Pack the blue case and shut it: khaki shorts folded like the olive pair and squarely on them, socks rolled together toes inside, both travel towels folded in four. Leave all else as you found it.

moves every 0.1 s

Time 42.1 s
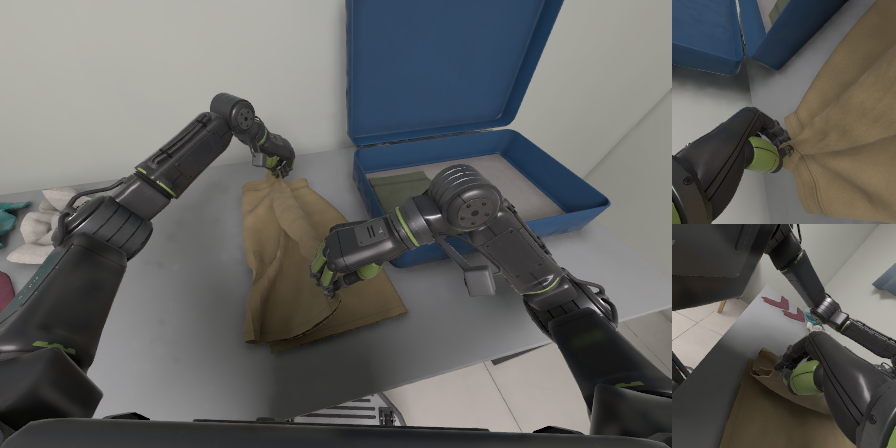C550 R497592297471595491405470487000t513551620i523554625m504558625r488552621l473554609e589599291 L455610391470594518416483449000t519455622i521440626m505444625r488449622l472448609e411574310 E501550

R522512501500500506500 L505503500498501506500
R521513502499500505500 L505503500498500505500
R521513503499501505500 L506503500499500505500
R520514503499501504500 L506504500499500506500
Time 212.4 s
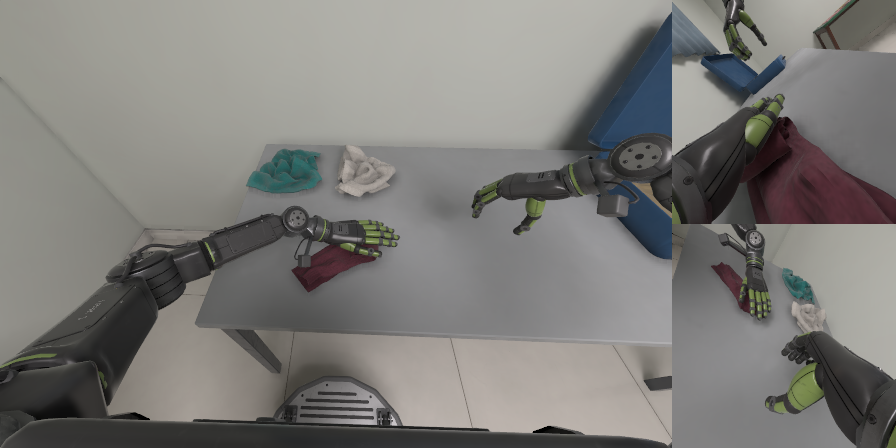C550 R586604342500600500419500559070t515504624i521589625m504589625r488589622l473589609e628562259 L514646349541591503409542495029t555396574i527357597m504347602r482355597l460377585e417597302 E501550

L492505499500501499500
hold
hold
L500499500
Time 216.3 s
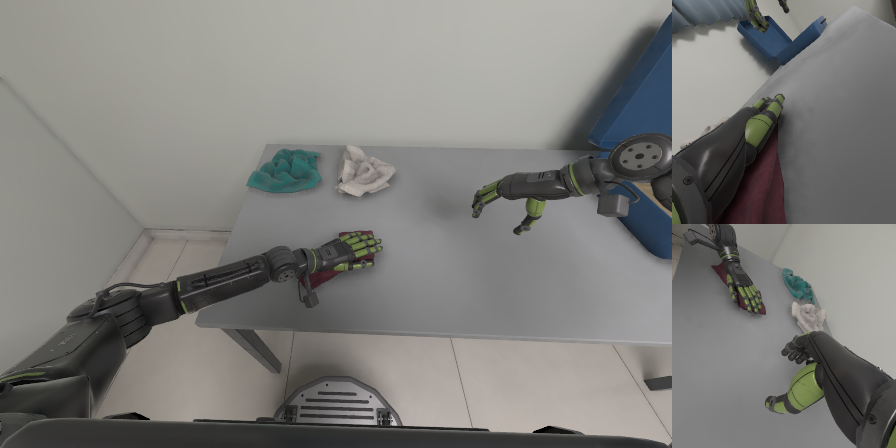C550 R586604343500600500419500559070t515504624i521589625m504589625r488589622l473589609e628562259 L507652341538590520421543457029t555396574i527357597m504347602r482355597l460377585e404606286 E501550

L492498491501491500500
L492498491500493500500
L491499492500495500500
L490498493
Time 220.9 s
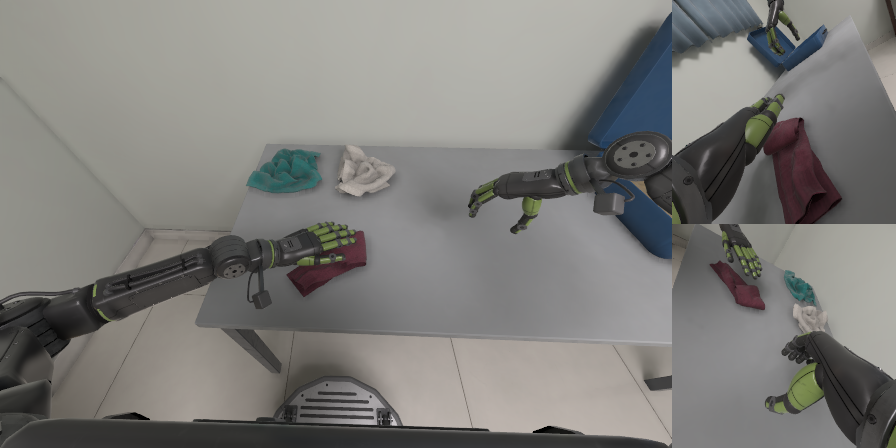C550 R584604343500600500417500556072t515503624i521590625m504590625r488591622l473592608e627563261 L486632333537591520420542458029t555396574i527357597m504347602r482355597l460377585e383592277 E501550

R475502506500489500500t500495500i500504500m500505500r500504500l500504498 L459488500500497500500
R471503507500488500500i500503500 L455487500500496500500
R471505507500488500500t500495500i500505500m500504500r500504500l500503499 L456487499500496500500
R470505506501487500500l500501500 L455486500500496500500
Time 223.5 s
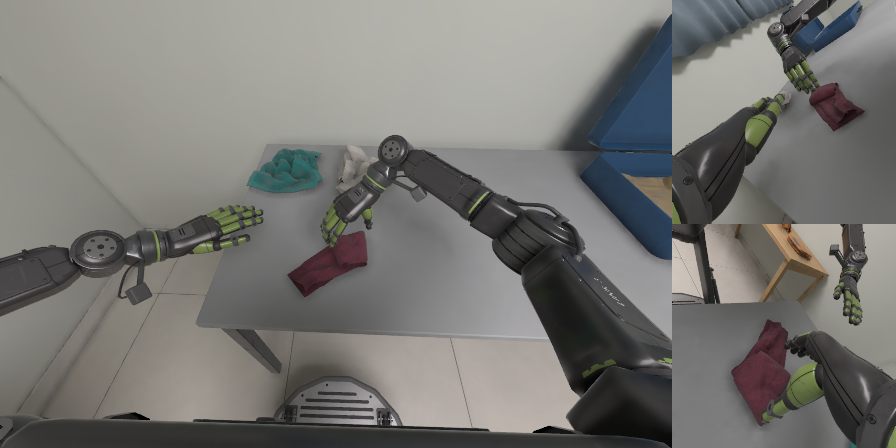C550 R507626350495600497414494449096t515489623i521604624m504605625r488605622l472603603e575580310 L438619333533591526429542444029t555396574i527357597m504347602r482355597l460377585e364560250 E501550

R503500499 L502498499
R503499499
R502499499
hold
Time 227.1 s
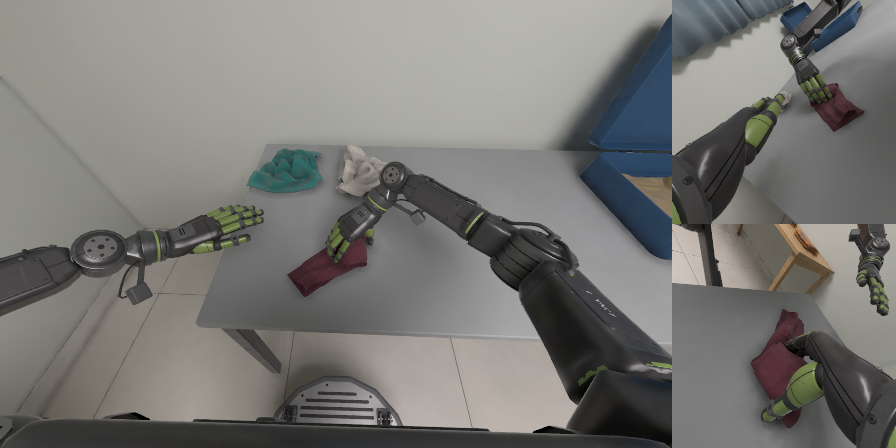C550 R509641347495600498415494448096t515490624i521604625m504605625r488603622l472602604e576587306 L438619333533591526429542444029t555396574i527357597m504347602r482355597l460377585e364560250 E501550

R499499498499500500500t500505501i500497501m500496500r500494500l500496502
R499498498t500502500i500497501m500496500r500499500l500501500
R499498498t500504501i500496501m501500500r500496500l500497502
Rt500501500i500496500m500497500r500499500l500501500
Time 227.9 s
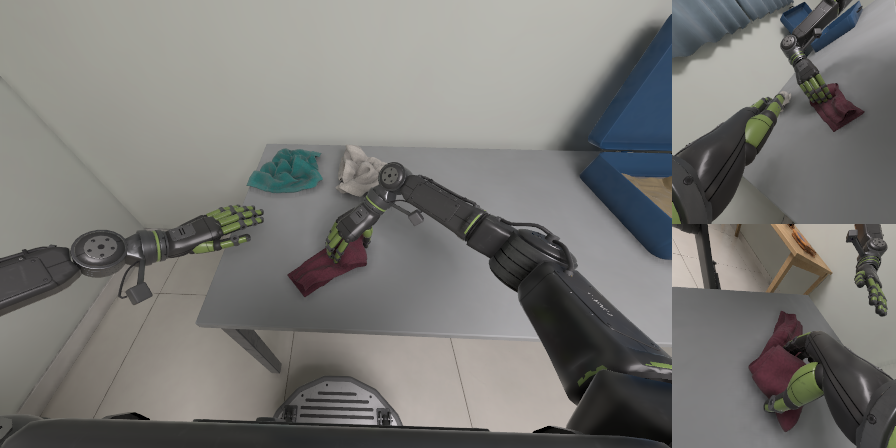C550 R508640346494600496414493449080t515502626i521597626m504599625r488596622l472596606e576587306 L438619333533591526429542444029t555396574i527357597m504347602r482355597l460377585e364560250 E501550

R499499498m500497500r500498500
R499499498t500504500i500497500m500497500r500497500l500499501
R499499498i500497500l500498501
R499499498499500501500t501503500i500497500m500498500r500498500
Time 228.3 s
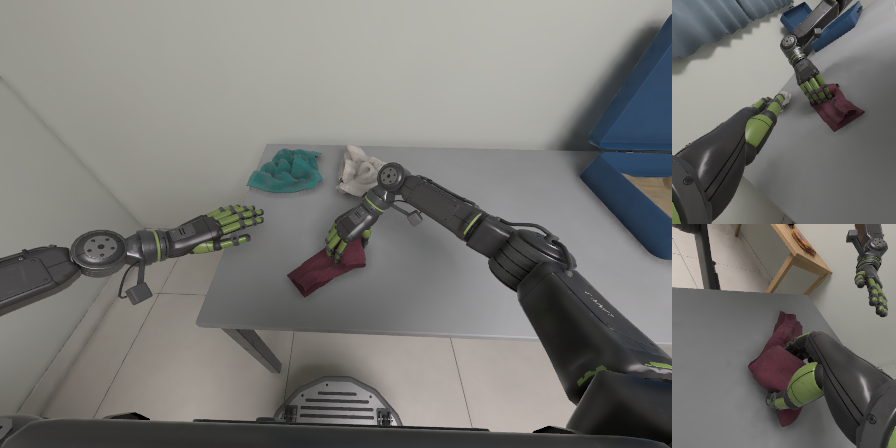C550 R507640346494600496414493449070t515509626i521592627m504595625r488593621l472595607e575588306 L438619333533591526429542444029t555396574i527357597m504347602r482355597l460377585e364560250 E501550

Rt501503500m500498500r500498500l500498501
R500499498t500503499i500498499m500498500r500498500
R499499498t500503499m500498500r500498500l500498501
Rt500504499i500497500m500497500r500497500l501497501
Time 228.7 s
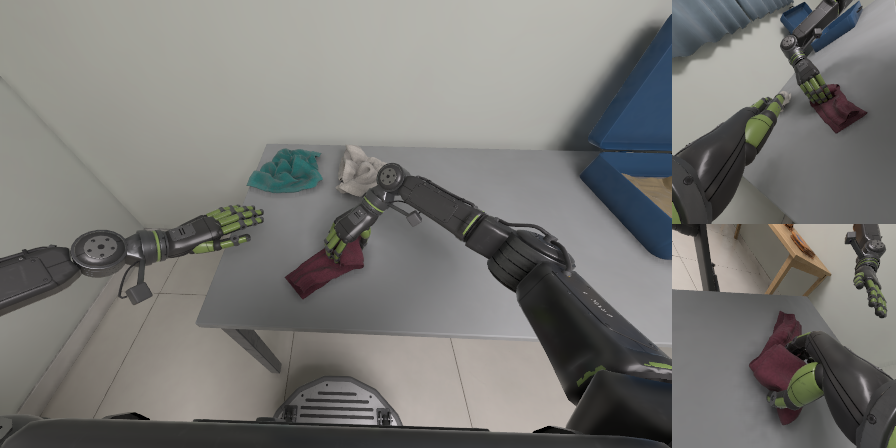C550 R506640346493600496414492449064t515512625i521590626m504593625r488591621l472593608e575588306 L438619333533591526429542444029t555396574i527357597m504347602r482355597l460377585e364560250 E501550

R499499498t500506499i500495500m500494500r499494500l501494501
R499499498500500501500t500506499i500494500m500493500r499493500l500494501
Rt500506499i500493499m500493499r500493500l500494500
R500499499t500507499i500493499m500494499r500493500l500494500
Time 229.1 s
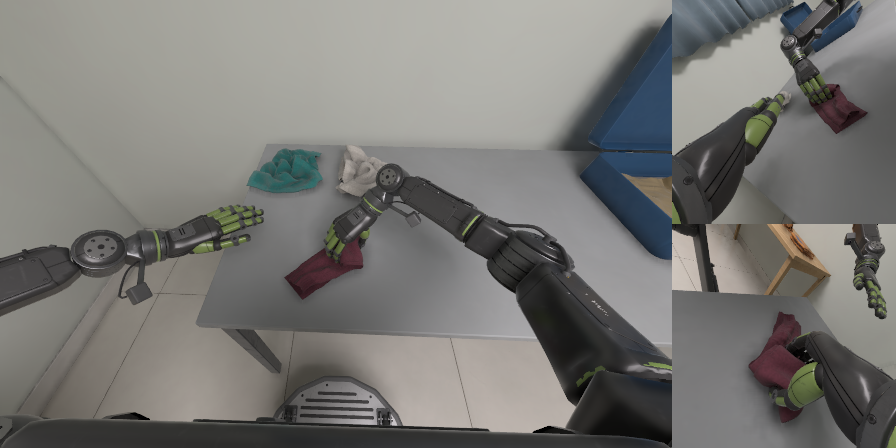C550 R506640345492600495414491449051t515518624i521583626m504585625r487584621l473585609e575588306 L438619333533591526429542444029t555396574i527357597m504347602r482355597l460377585e364560250 E501550

R499499498499500501500t500507499i500493499m500494500r500493500l500494500
Rt500507499i500494499m500494500r500494500l500494500
R499499498t500506499i500495500m500494500r500494500l500495500
Rt500505500i500495500m500495500r500495500l500495500
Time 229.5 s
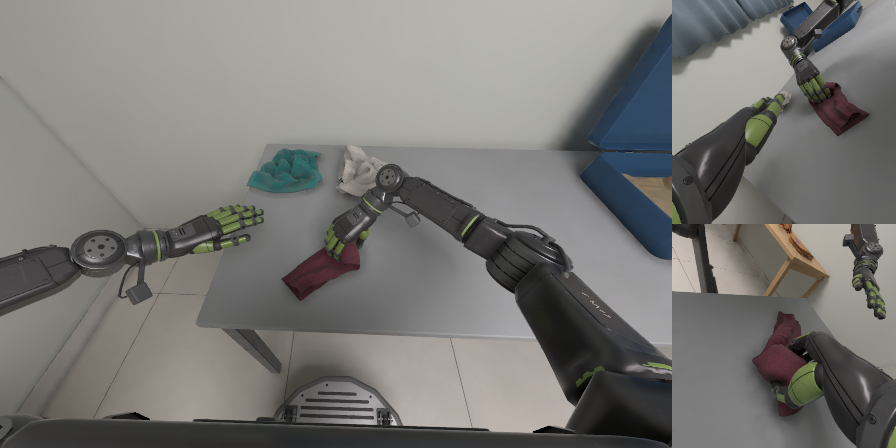C550 R505640345492600494414490449037t515525623i521576625m504578625r487576622l473578609e575588306 L438619333533591526429542444029t555396574i527357597m504347602r482355597l460377585e364560250 E501550

R499499498500500501500t500504500m500496500r500495500l500496500
R499499498t500503500i500496500m500496500r500496500l500496500
R499499498499500501500t500503500i500496500m500496500r500496500l500496500
R500499499499500501500t500502500r500496500l500496500
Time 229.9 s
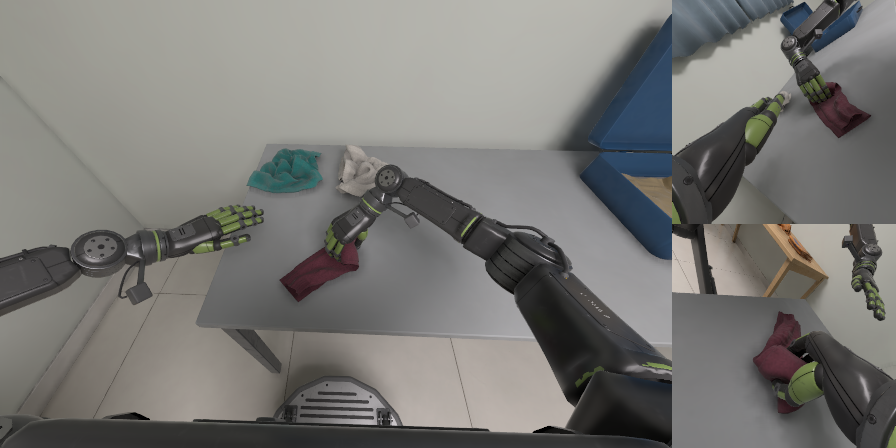C550 R504640344491599494415489449027t515529623i521570625m504572625r487570622l472572609e574589306 L438619333533591526429542444029t555396574i527357597m504347602r482355597l460377585e364560250 E501550

R500499499t500503500i500497500m500497500r500496500l500497500
R499498498500500502500m500497500r500497500l500497500
R499498498499500502500t500504499i500497500r500497500l500497500
R500499498499500502500t500506499i500496500m500497500l500497500
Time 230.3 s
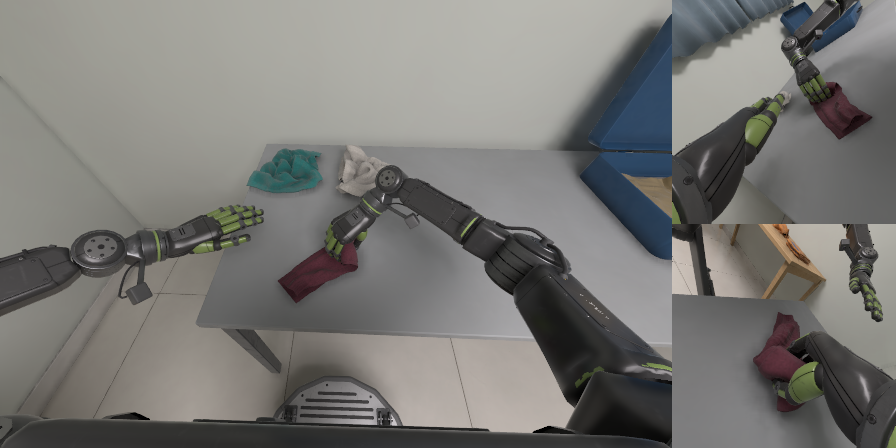C550 R504640344489599493415486450022t515531623i521568625m504569625r487566622l472568609e574589306 L438619333533591526429542444029t555396574i527357597m504347602r482355597l460377585e364560250 E501550

R499499498i500496499m500497500r500498500
R499499498500500501500t501506499i500496499m500497500r500498500l500498500e500498501
R499499499499500502500t501506498i500496499m500497499r500497500l500498500
Ri500496499m500497499l500498500
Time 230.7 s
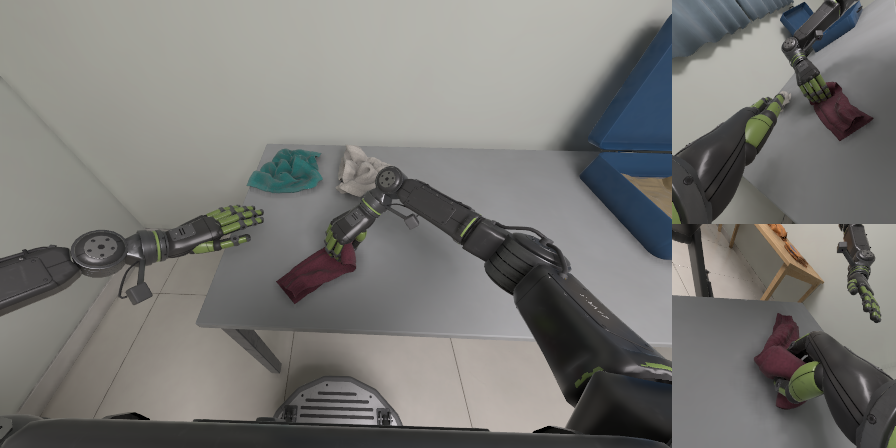C550 R503640344487599492415485450015t515535623i521565625m504566625r487564622l472565609e574589306 L438619333533591526429542444029t555396574i527357597m504347602r482355597l460377585e364560250 E501550

R500499498r500498500l500498500
Rt500504499
R501499499t500503500m500499500
Ri500498500
Rr500499500
Rt500502500r500498500l500499500
Rt501500500i500499500m500499500
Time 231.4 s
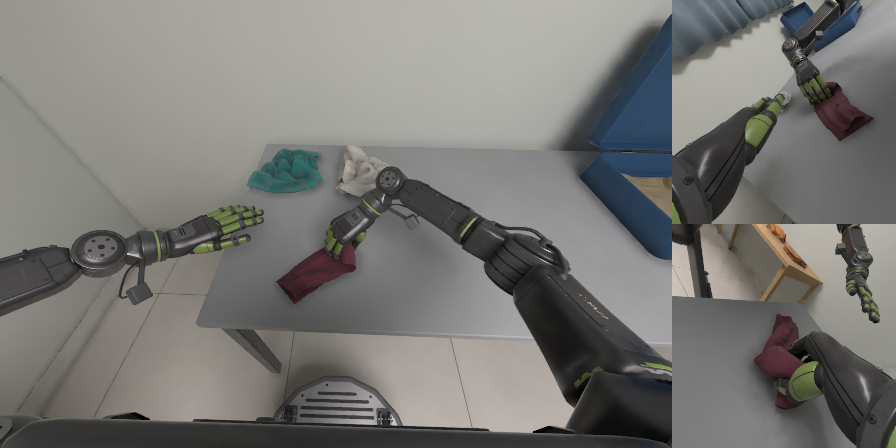C550 R503640344486599491415483450015t515534623i521564625m504564625r487560622l472562609e574589305 L438619333533591526429542444029t555396574i527357597m504347602r482355597l460377585e364560250 E501550

Rt500499500l500499500
Rt500499500
Rt500499500
Rt500501500
Rt500506499i500497500m500498500
Rt501510498i500495499
Rm500497500r500499500l500499500
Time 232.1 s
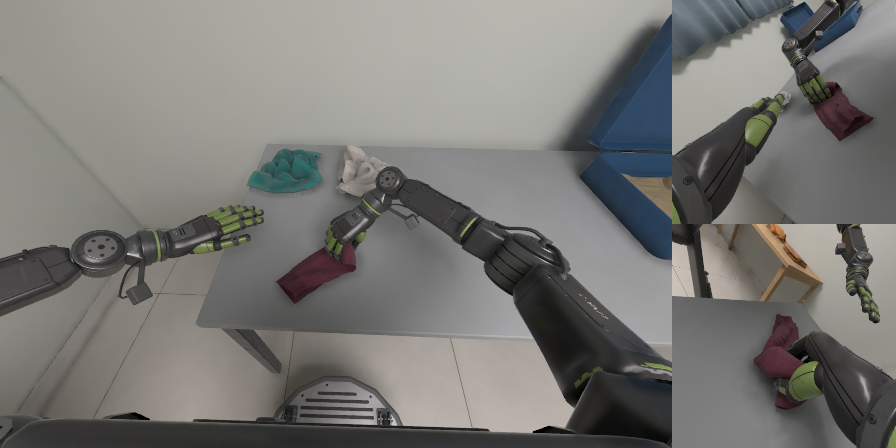C550 R503640344486599491415483450011t515536623i521562625m504563625r487560622l472562609e574589305 L438619333533591526429542444029t555396574i527357597m504347602r482355597l460377585e364560250 E501550

Rt501508497i500495498m500497499r500498500l500498500
R503496500
R506494500t501508498i500495499m500497499
R508494501
R509497501500502500500
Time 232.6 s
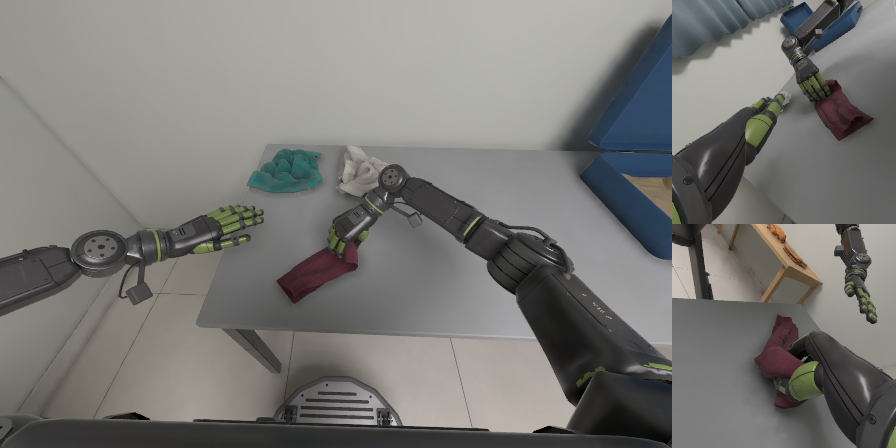C550 R505639344486599491415484450010t515537623i521562625m504562625r487559622l472560609e576589305 L438619333533591526429542444029t555396574i527357597m504347602r482355597l460377585e364560250 E501550

R509498501m500497499r500498500l501499500
R510499501500502500500i499494498
R511499501501503500500t501508497
R512499501501503500500m500497499
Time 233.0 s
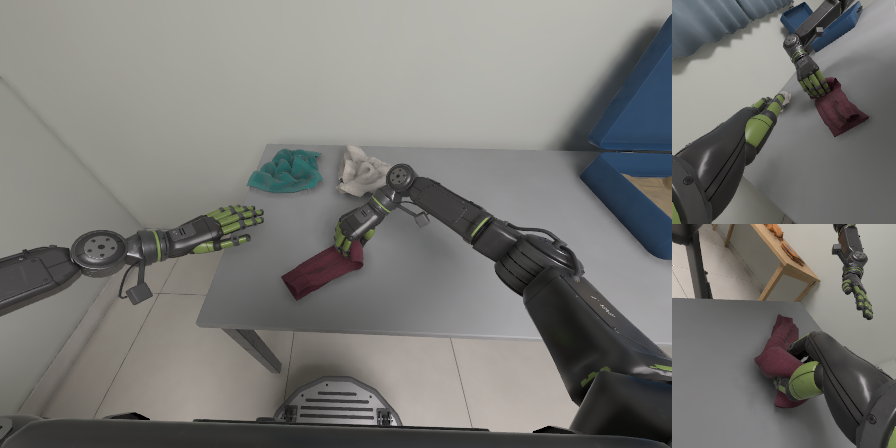C550 R509639345486599492413484453010t515537624i521562625m504562625r487557622l473559609e579589304 L438619333533591526429542444029t555396574i527357597m504347602r482355597l460377585e364560250 E501550

R512499501500502500500
R513499501500502499500
R514499501500503499500
R514499501500503500500
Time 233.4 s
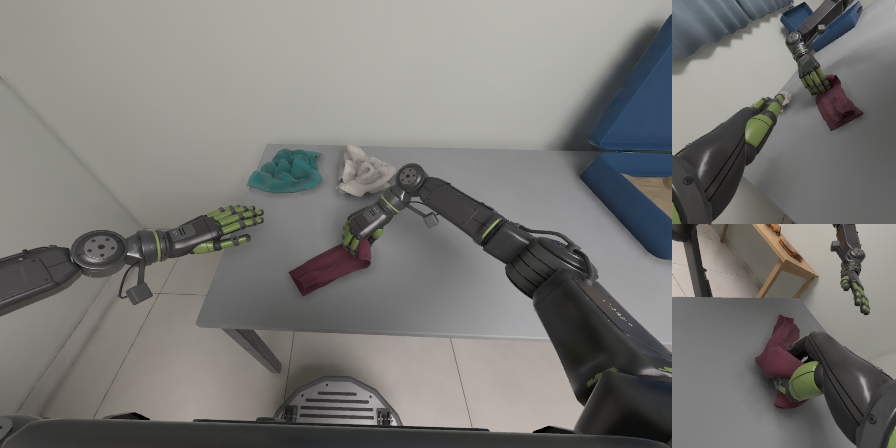C550 R514638346487599493411485456010t515536623i521562625m504562625r487557622l473559609e583589303 L438619333533591526429542444029t555396574i527357597m504347602r482355597l460377585e364560250 E501550

R515500501500503500500
R514499501
R514499502501502500500
R514499502501502500500
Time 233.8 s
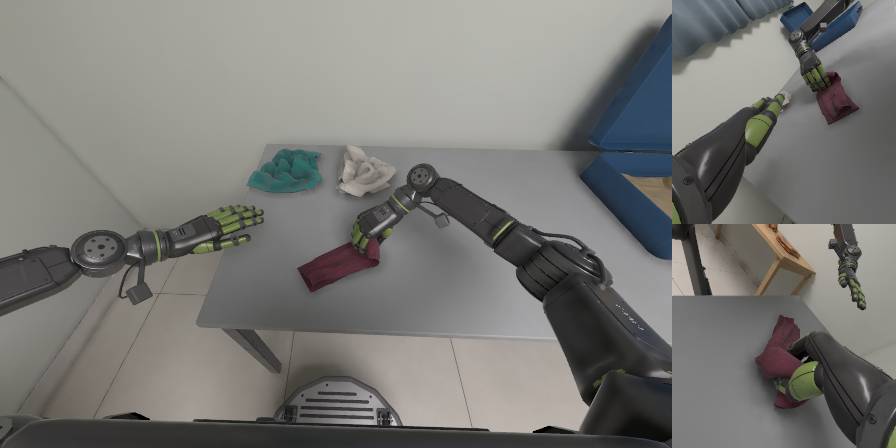C550 R519639347486599493410485459010t515536623i521562625m504562625r487557622l473559609e586589301 L438619333533591526429542444029t555396574i527357597m504347602r482355597l460377585e364560250 E501550

R515499501500502499500e509496497
R515499501500502499500e509495498
R514499501500502500500
R514499501
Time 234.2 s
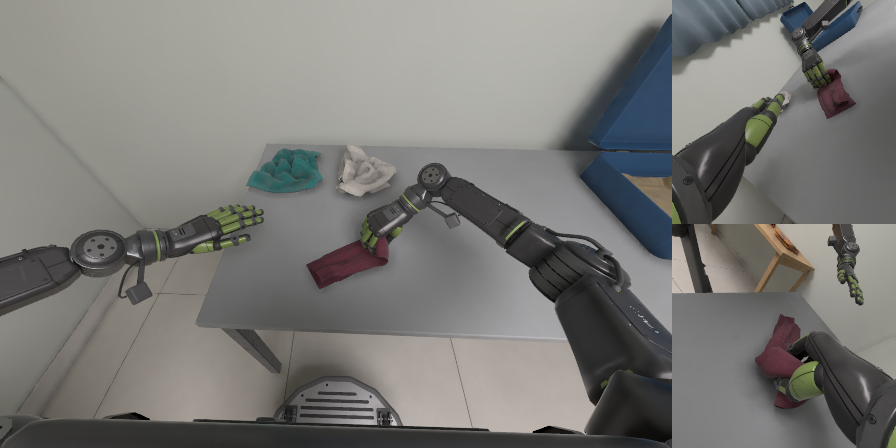C550 R526638348487599494409486462010t515536623i521561625m504561625r487557622l473559609e590587299 L438619333533591526429542443029t555396574i527357597m504347602r482355597l460377585e364560250 E501550

R512499501500501500500
R509499501
R505499500500501500500
R502499499
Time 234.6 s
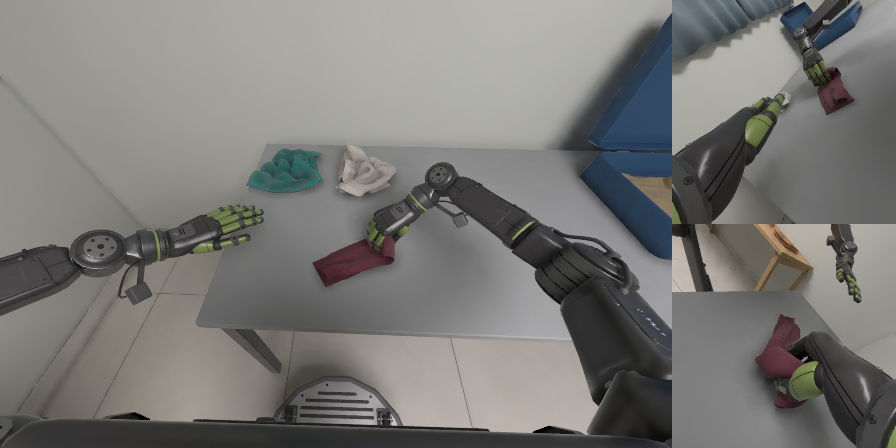C550 R529638348487599495408486463010t515536623i521561625m504561625r487557622l473559609e592587299 L438619333533591526429542444029t555396574i527357597m504347602r482355597l460377585e364560250 E501550

hold
hold
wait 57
R500498499501499498500
R500498498503499495500
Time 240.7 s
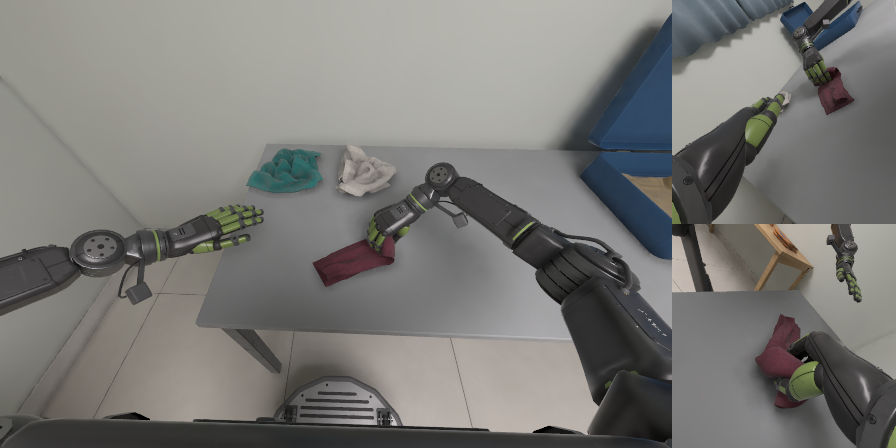C550 R529638348488599495408487463010t515536623i521561625m504561625r487557622l473559609e592586299 L438619333533591526429542444029t555396574i527357597m504347602r482355597l460377585e364560250 E501550

R498497497504499492500
R498496497505498490500i500495499
R497496496505498489500
R497497496505498488500
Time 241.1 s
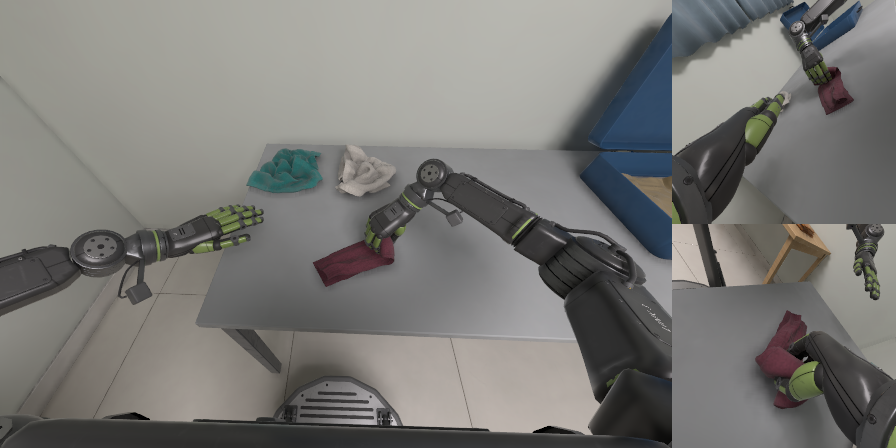C550 R529637348502600502408503460010t515536623i521561625m504561625r487557622l473559609e592584300 L438619333533591526429542444029t555396574i527357597m504347602r482355597l460377585e364560250 E501550

R498498496505498488500
R497498496505497489500
R497499496505498489500
R497499496505498489500
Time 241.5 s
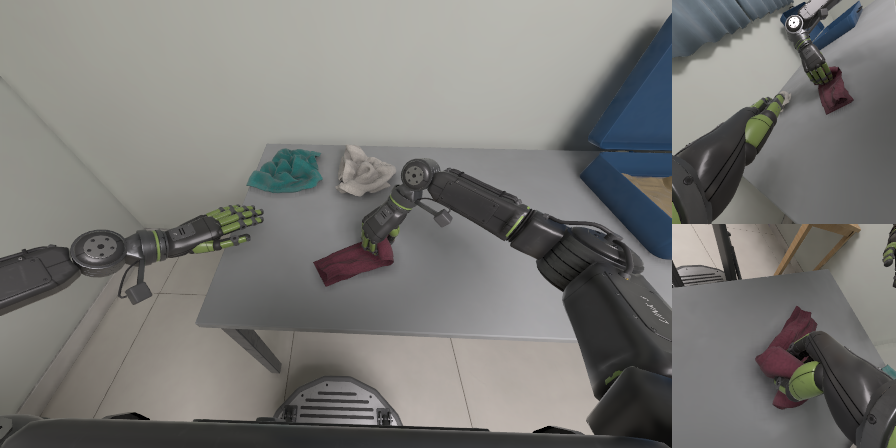C550 R528637347519598509412521458010t515536623i521561625m504561625r487557622l473559609e590581302 L438619333533591526429542444029t555396574i527357597m504347602r482355597l460377585e364560250 E501550

R497500496506498489500
R496500495506498490500
R496501495505498490500
R496501495505497490500
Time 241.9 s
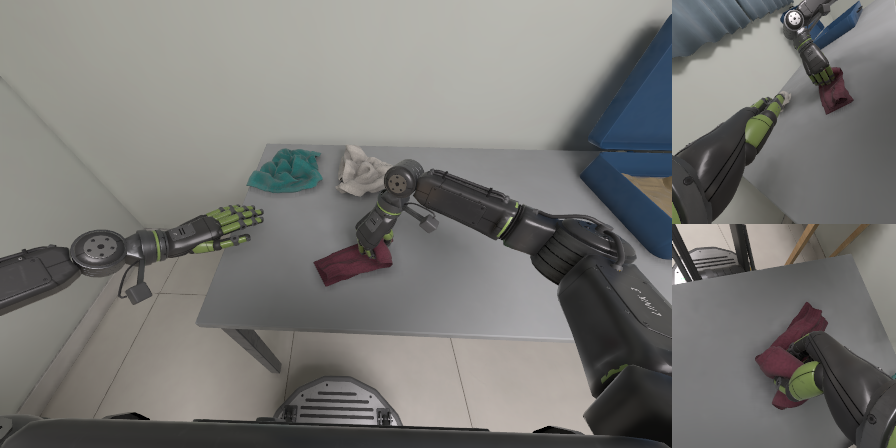C550 R527637345534592518418539457009t515536623i521561625m504561625r487557622l473559609e587579305 L438619333533591526429542444029t555396574i527357597m504347602r482355597l460377585e364560250 E501550

R496501495505497490500e491493507
R496501495505498490500
R497500496504499493500
R497500496502499496500
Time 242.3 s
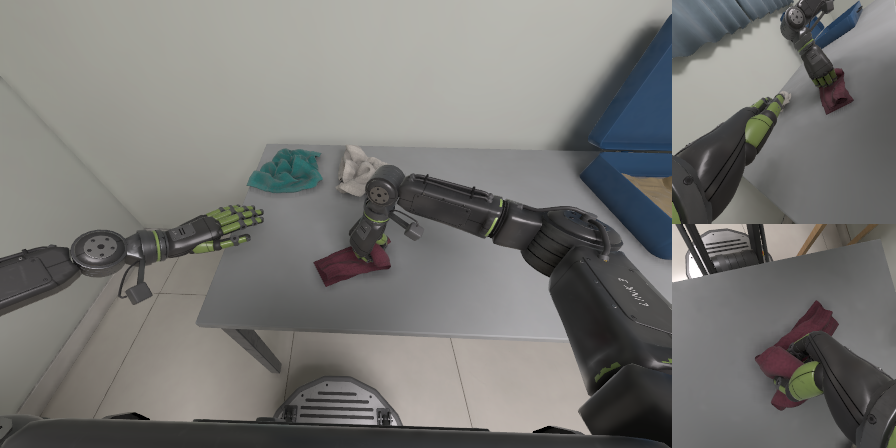C550 R525637344545586525425551458009t515536623i521561625m504561625r487557622l473559609e584577307 L438619333533591526429542444029t555396574i527357597m504347602r482355597l460377585e364560250 E501550

R498499497499499501500
R498498498497499506500
R499497498496500508500t500505499i500497499m500499500r500502500l500501500
R499498498496500507500t500496500i500503500m500504500r500507500l499507500
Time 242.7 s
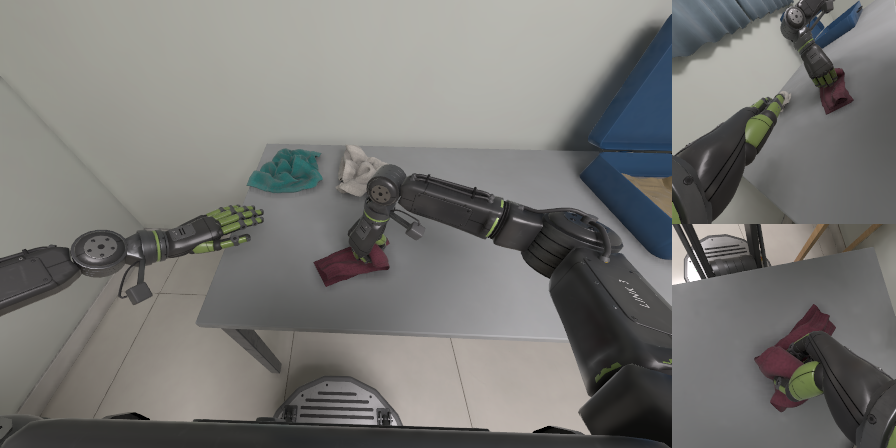C550 R524637343541588524424548456009t515536623i521561625m504561625r487557622l473559609e584578307 L438619333533591526429542444029t555396574i527357597m504347602r482355597l460377585e364560250 E501550

R499498498496500507500t500491501i500506501m500506501r500509499l500508500
R498498498497500507500t500491501m500506501r500508500l500508500
R498498498497500506500t500489500i500507500m500506500r500508500l500508500
R498498497497500504500t500494500i500504500m500504500
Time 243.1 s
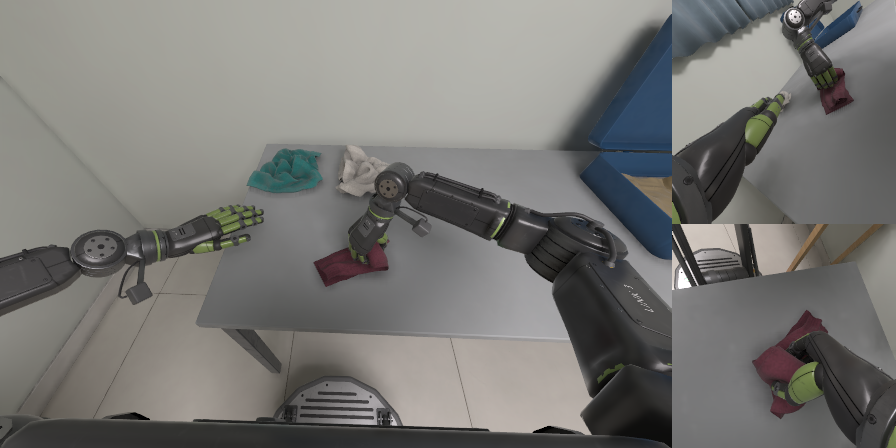C550 R522637343531593519419537453027t515525624i521568626m504568625r487568622l472569609e586579305 L438619333533591526429542444029t555396574i527357597m504347602r482355597l460377585e364560250 E501550

R498498497498500503500t500495500i500505500m500505500r500506500l500506500
R497498497498500504500t500496500i500505500m500505500r500505500l500505500
R497499497498500504500t500496500i500505500m500505500r500505500l500505500
R498499498498500504500t500496500i500504500m500504500r500504500l500504500
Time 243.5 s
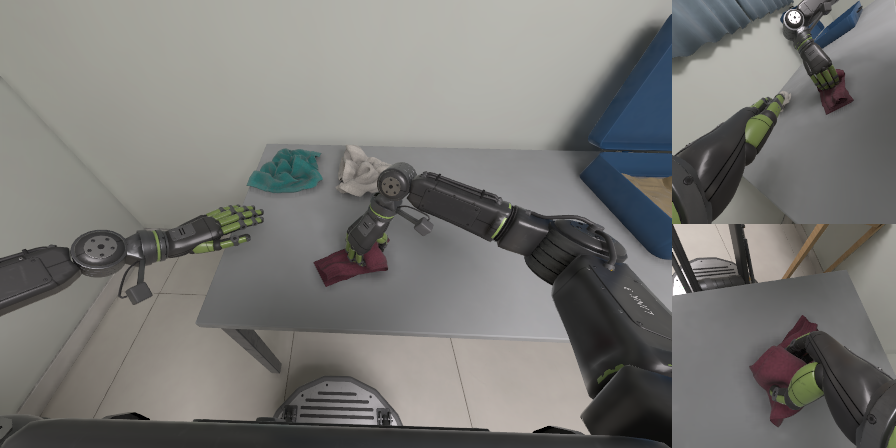C550 R521637341526595515418531452040t515519624i521575626m504574625r487575622l472577609e586580305 L438619333533591526429542444029t555396574i527357597m504347602r482355597l460377585e364560250 E501550

R498498498498500503500t500496500i500504500m500504500r500504500l500504500
R497498497498500503500t500495500i500504500m500504500r500504500l500505500
R497499497499500503500t500495500i500504500m500504500r500504500l500505500
R497499497t500495500i500504500m500504500r500504500l500504500
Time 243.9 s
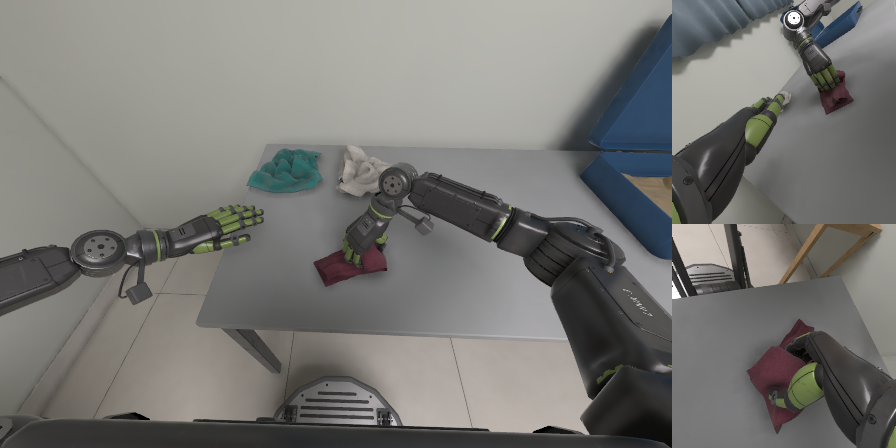C550 R519637341522597513416525451051t515514624i521579626m504580625r487580622l472583610e586581304 L438619333533591526429542444029t555396574i527357597m504347602r482355597l460377585e364560250 E501550

R497498497500500501500t500496500i500505500m500505500r500504500l500504500
R496498497499500501500t500496500i500505500m500505500r500505500l501504500
R497499497499500502500t500496500i500505500m500505500r500505500l501504500
R497499497t500495500i500505500m500505500r500505500l500504499
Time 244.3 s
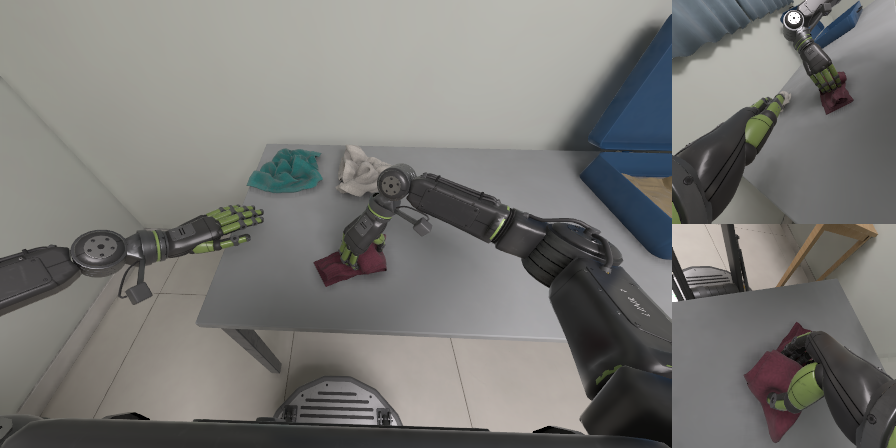C550 R517637340520597512416523451062t515509624i521586626m504586625r487586622l473589609e586582304 L438619333533591526429542444029t555396574i527357597m504347602r482355597l460377585e364560250 E501550

R498498497499500502500t500495500r500504500l500503499
R499497497499500502500t500496500i500503500m500503500r500504500l500503499
R500494498498500503500
R500491499498500505500t500498500i500502500m500503500r500502500l500502499
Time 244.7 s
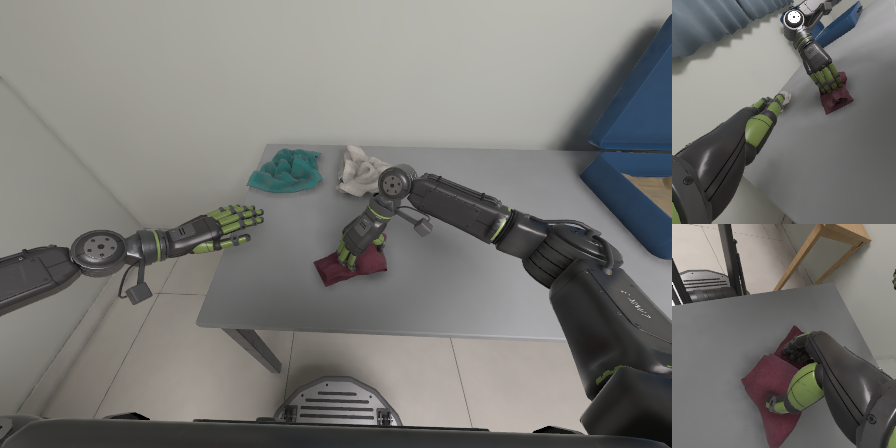C550 R516635339517598510415520451071t515504624i521590626m504590625r487591622l473592608e586582304 L438619333533591526429542444029t555396574i527357597m504347602r482355597l460377585e364560250 E501550

R500488499497500506500
R501486499497500505500t500498500i500502500m500502500r500502500l500503499
R501485499497500505500t500498500
R502485500497500505500t500497500i500503500m500502500r501502500l499504498
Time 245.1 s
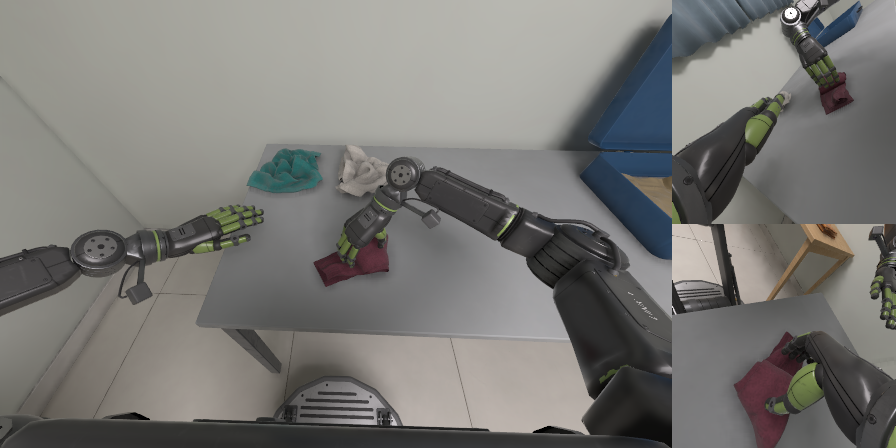C550 R516631339510599506414512450075t515502624i521592626m504592625r487593622l473592608e588582304 L438619333533591526429542444029t555396574i527357597m504347602r482355597l460377585e364560250 E501550

R504486501498500504500
R505486502498500504500t500498500i500503500m500503500r500502500l500502499
R507487503498500504500
R509488504498500503500t500498500r500502500l499505498
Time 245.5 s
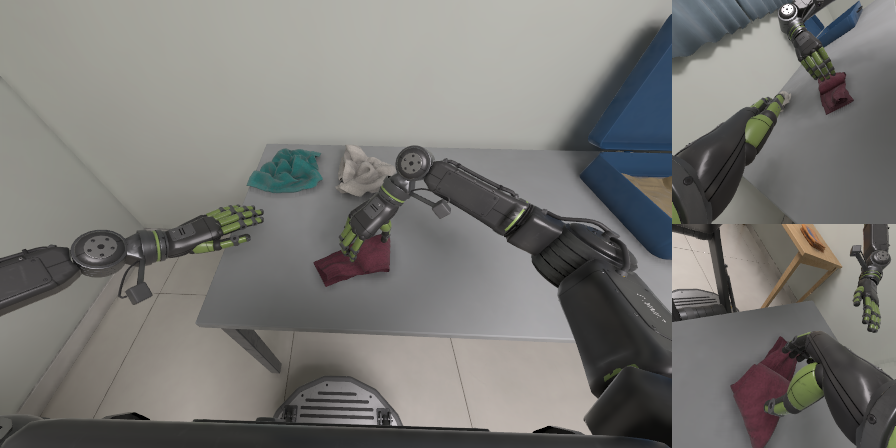C550 R517625340503600502413503450081t515499624i521595626m503595625r487595622l473593608e589580303 L438619333533591526429542444029t555396574i527357597m504347602r482355597l460377585e364560250 E501550

R509490503498500502500
R507492502499500502500
hold
hold
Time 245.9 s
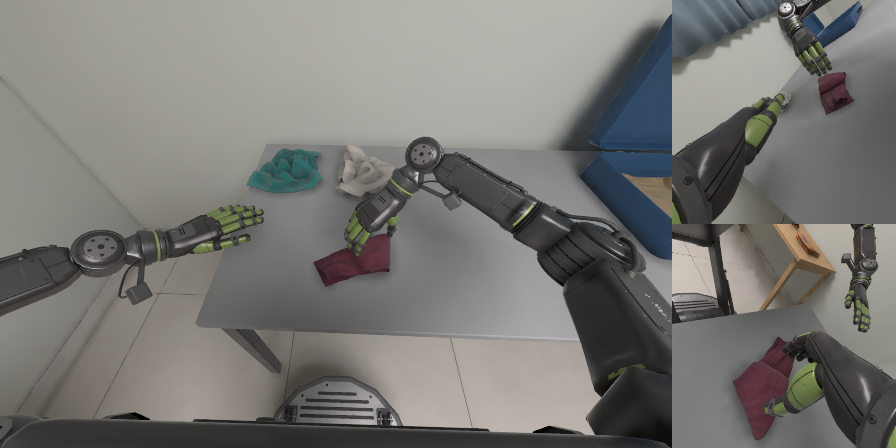C550 R520622341500600500413500450083t515497624i521596626m503595625r488596622l472596606e590580303 L438619333533591526429542444029t555396574i527357597m504347602r482355597l460377585e364560250 E501550

hold
hold
R499502501500501500500i500501500r500499500l500499500e500497501
R498504502t501505501i500499500m501499500r500496500l500497501
R497507504500502500500t500505500i500497500m501496500
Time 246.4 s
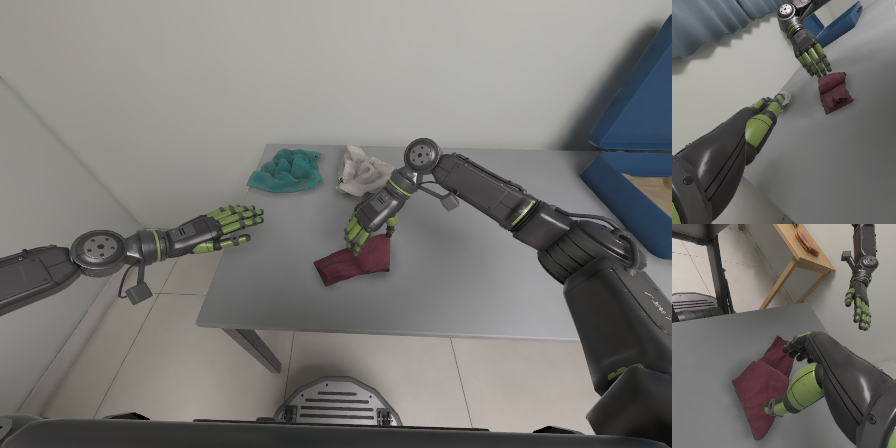C550 R519623342500600500413500451082t515498625i521596626m504595625r488595622l473593608e590579303 L438619333533591526429542444029t555396574i527357597m504347602r482355597l460377585e364560250 E501550

R495511504501503500500t500504500m500495500r500496500l500498501
R496512504501504499500t500503500i500497500m500495500r500496500
R497513503500504499500t500504500i500497500m500495500r500496500l500498500
R498513502500504499500m500495500r500496500
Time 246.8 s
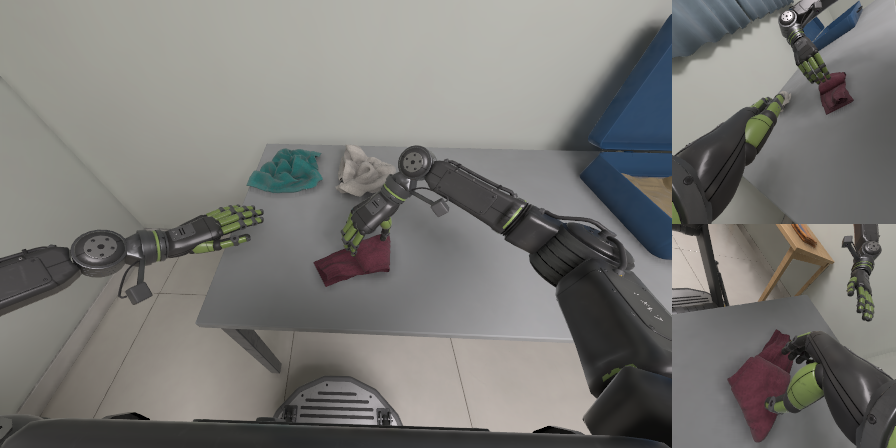C550 R517628343502600500411502455071t515504625i521591626m504589625r488589622l473589609e588581304 L438619333533591526429542444029t555396574i527357597m504347602r482355597l460377585e364560250 E501550

R499513501501503500500t500503500i500497500m500497500
R500513500t500503500
R501513499i500497500
R500511499500500500500i500497500
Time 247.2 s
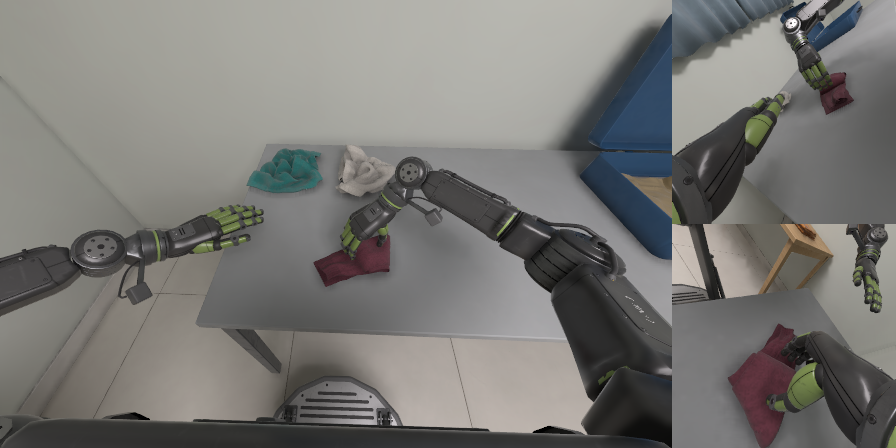C550 R517634344502600501409502458065t515507625i521588626m504586625r488587622l473588609e587584303 L438619333533591526429542444029t555396574i527357597m504347602r482355597l460377585e364560250 E501550

R500508499t500500499i500502500r500496500l500497500
Rt500505500i500500499m500498500
Rt500499500i500498500m500499500r500501500l499502500
R502499499t500499500m500501500l500500501
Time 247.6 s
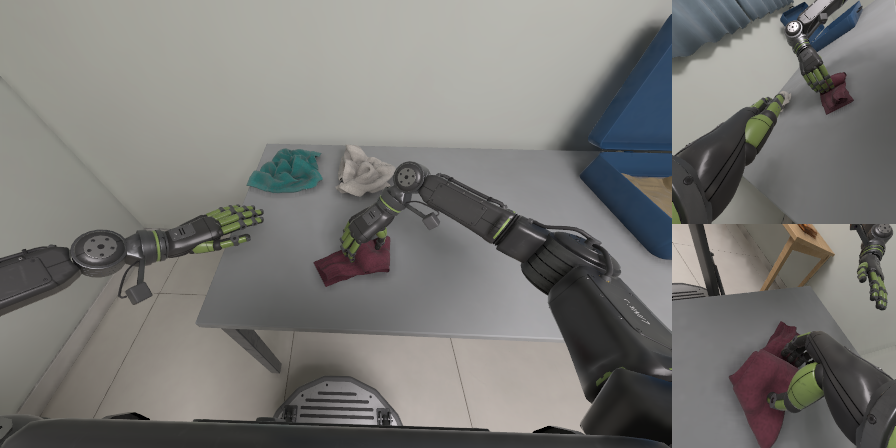C550 R517637344502600501409502458062t515510624i521588625m504585625r488584622l473585609e587585303 L438619333533591526429542444029t555396574i527357597m504347602r482355597l460377585e364560250 E501550

Ri500499500m500501500l500500501
Rl500501500
hold
R500500500
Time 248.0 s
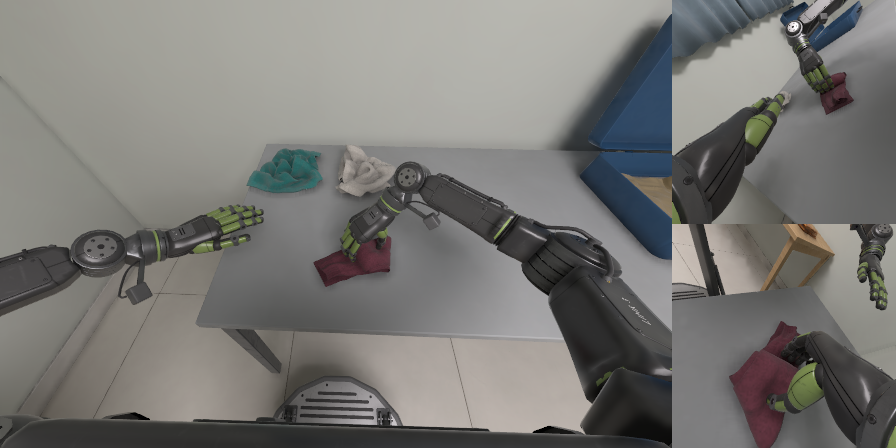C550 R517637344502600501409502458063t515508624i521586625m504586625r488587622l472588609e587585302 L438619333533591526429542444029t555396574i527357597m504347602r482355597l460377585e364560250 E501550

R500502500
R501503499
R501504499
R501504499
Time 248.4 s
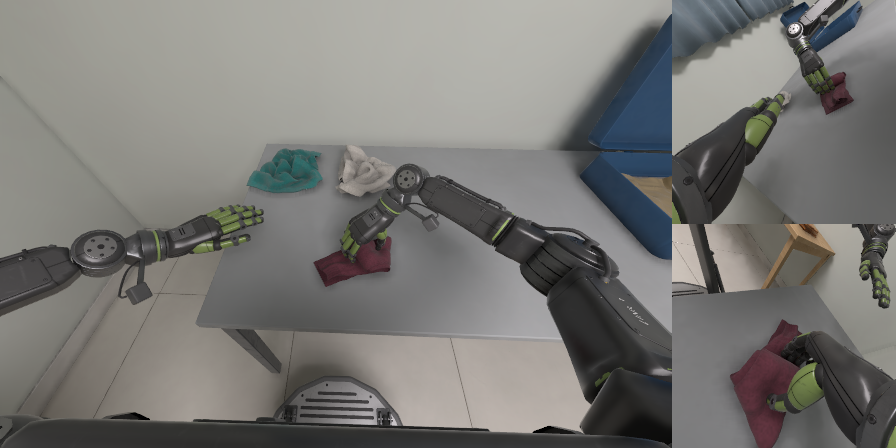C550 R517638344502600501409502458063t515508624i521586625m504586625r488587622l472588609e586586302 L438619333533591526429542444029t555396574i527357597m504347602r482355597l460377585e364560250 E501550

R500504499
hold
hold
R501500499
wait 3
Rt500501500i500499500m500499500r500499500l500499500
Ri500499500m500499500r500496500l500496500
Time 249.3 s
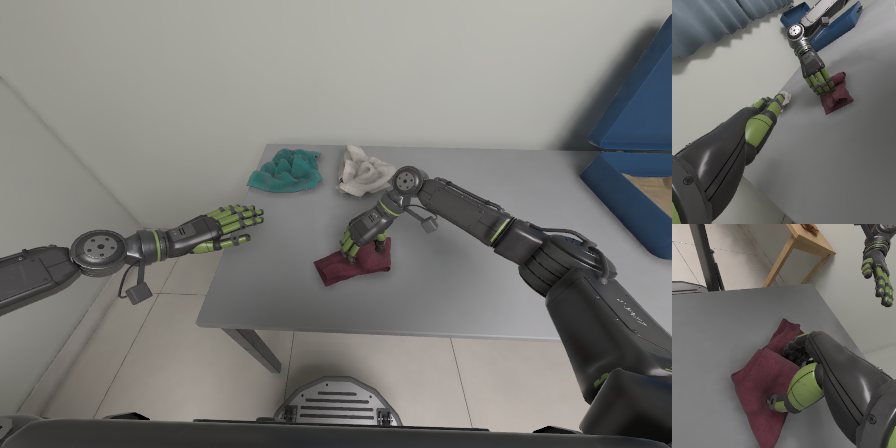C550 R517640344502600501409502458063t515508624i521586625m504586625r488586622l472588609e586586302 L438619333533591526429542444029t555396574i527357597m504347602r482355597l460377585e364560250 E501550

R502499500t500506500i500498500r500494500l500494500
R503499500t500504500i500496500m500496500r500497500l500498500
R503499500501501499500t500504500i500498500m500498500r500496500l500497500
R503499500t500503500i500496500m500496500r500499500l500499500
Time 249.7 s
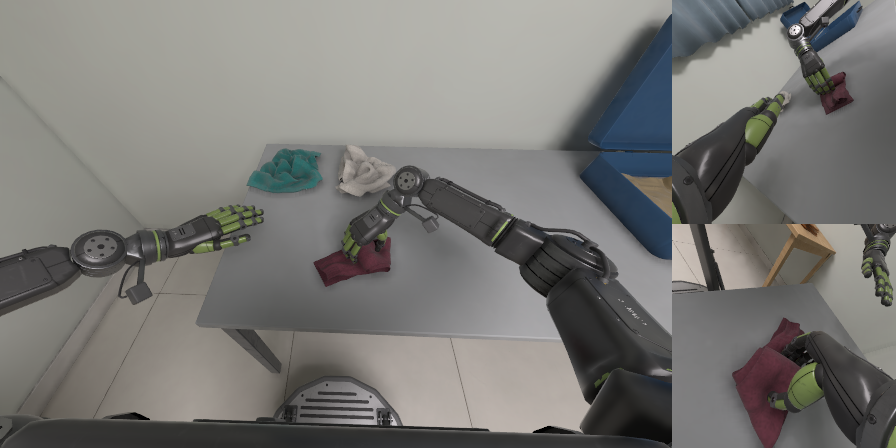C550 R517639344503600501409503458056t515511624i521583625m504583625r488581622l472583609e586586302 L438619333533591526429542444029t555396574i527357597m504347602r482355597l460377585e364560250 E501550

R503499500500500500500t500504500i500498500m500499500r500496500l500496500
R503499501t501508500i500496500m500498500
Rt501512499i500494499m500497499r500496500l500497500
R502499500t501511498i500494499m500496499r500497500l500497500
